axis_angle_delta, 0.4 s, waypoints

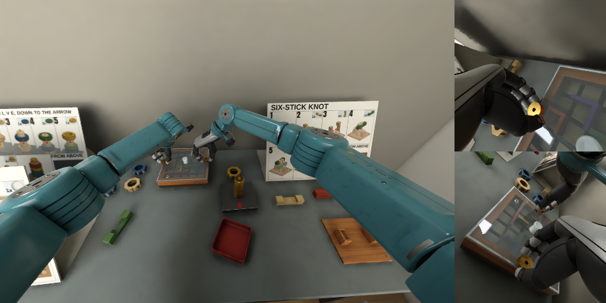R 647 -47 59, 0 -1 -100, 31 95 -1, 19, tips 15 29 124, 24 62 125, 7 63 125. L 679 120 59, 0 0 -100, -61 -79 0, 18, tips 15 -31 124, 24 -64 125, 6 -64 125. Base. Head -14 41. Camera 178 -21 500, 73 -18 -66, -24 -97 0

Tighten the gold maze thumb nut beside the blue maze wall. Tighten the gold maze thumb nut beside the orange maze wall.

right position: -0.1 0.0 0.0; rotation: 0.00 0.00 -1.00 34.4; gripper: 0.4; thumb: 0.1 1.8 -0.5; index: -0.2 -0.9 -0.3; middle: -0.1 -0.9 -0.3
left position: 0.1 0.1 0.1; rotation: 0.01 0.00 -1.00 34.0; gripper: 0.3; thumb: 0.1 -1.7 -0.6; index: -0.1 0.8 -0.2; middle: 0.0 0.8 -0.3
base: 0.0 0.0 0.0
